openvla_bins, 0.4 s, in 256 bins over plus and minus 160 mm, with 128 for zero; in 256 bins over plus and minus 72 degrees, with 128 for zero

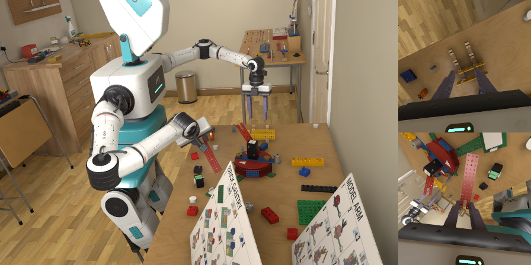R 9 31 1412, 22 23 95, -86 50 8, 29. L 283 -75 1772, 10 90 42, 90 9 -42, 61. Base. Camera 1607, -10 -90 -42

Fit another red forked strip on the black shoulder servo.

175 116 125 166 139 121 46 128 128 128 128 128 128 121 128 128 128
